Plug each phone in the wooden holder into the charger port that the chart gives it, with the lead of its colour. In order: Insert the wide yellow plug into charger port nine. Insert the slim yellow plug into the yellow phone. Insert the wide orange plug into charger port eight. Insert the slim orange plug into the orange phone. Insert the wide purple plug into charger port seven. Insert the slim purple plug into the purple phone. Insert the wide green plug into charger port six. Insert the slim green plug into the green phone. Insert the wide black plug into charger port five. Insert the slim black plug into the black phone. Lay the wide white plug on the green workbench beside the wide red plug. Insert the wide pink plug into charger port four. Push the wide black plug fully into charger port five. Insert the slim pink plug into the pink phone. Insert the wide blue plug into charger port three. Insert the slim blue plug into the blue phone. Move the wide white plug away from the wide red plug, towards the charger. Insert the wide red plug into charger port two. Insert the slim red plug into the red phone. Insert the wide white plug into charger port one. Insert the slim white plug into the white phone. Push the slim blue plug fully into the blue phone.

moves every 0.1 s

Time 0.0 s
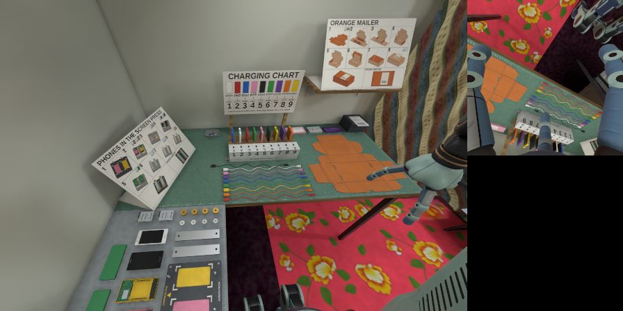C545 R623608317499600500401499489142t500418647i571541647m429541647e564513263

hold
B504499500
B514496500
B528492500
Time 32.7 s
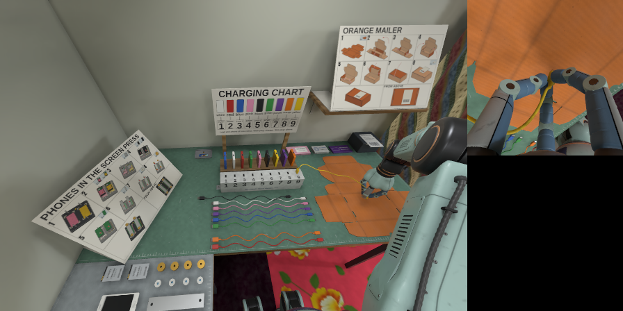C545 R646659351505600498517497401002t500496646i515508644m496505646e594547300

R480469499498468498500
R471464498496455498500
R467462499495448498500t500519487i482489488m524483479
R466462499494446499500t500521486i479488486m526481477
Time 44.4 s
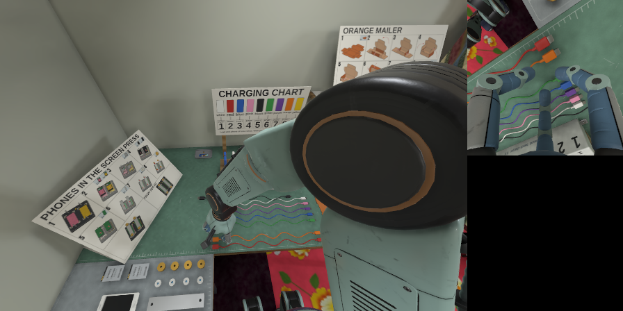C545 R489659310490600499446495584032t500476647i521512647m479512647e529522278

R500520500
R500510500
hold
hold
hold
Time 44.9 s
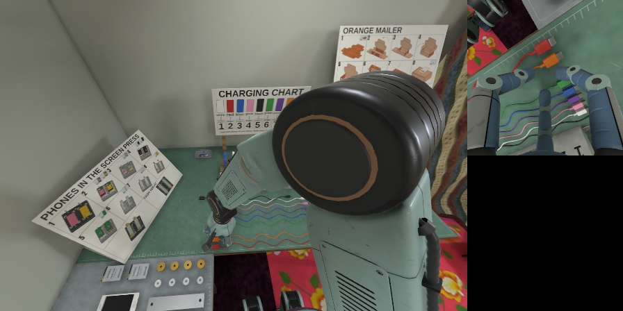C545 R489662310490599500446495584032t500476647i521512647m479512647e526524281

Rt500504501i503502500m503499501
hold
Rt500505500i503502499
Rt500506499i504502500m504498500
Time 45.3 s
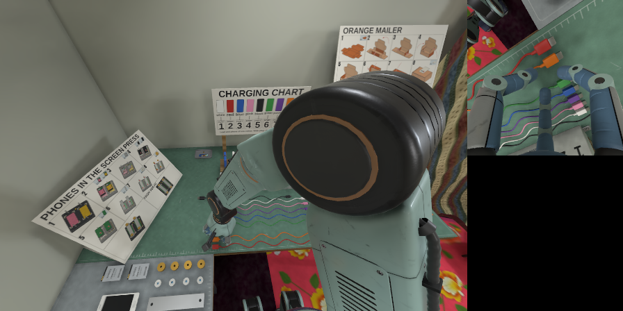C545 R489662310490599500446495584029t500481647i524514646m481511648e526524281

Ri504502500m505497499
Ri505503501m505497499
Ri504502500
hold
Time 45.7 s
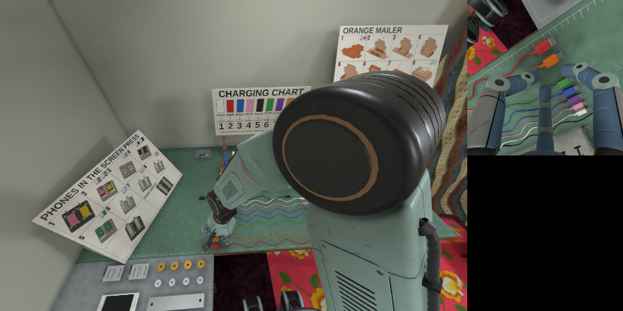C545 R489662310490599500446495584027t500485647i528516647m486508647e526524281

hold
R501508497500499500500
R503515495
R502516496500499500500
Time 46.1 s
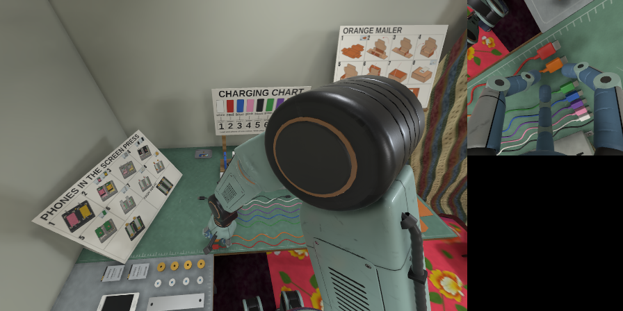C545 R490667309490599499446495584027t500485647i529517647m487508647e525526283

R501514498
R500511499
R500507500
R499503500
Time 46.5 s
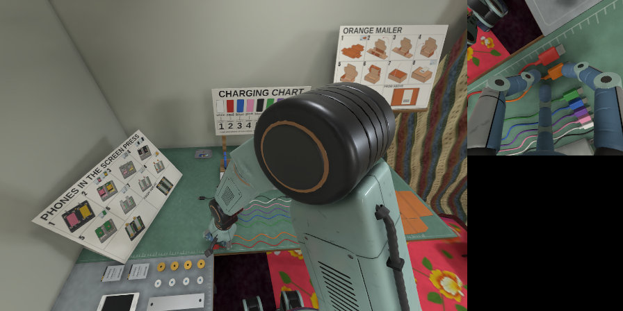C545 R489670309489599500445495583027t500485647i529516646m487508647e522528286

R498503500
R497503500
hold
R499502500
